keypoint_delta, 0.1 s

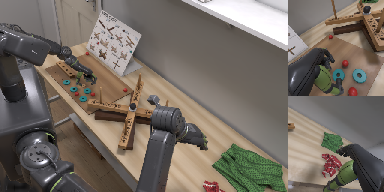R 187 657 482, 0 100 0, 89 0 45, 96, tips 15 -12 123, 21 106 124, 4 106 125, -13 107 122, -28 104 102. L -246 966 1108, 9 92 -38, -97 0 -23, 31, tips 15 -15 109, 16 -78 109, 6 -43 74, -10 -40 66, -22 -39 59. Base. Camera 1023, 6 67 74, 100 -9 0

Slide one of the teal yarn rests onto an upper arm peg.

R500500500 L499502502496499499505499502t500501499i500499500m500500501r500500501l500500501 B500500500
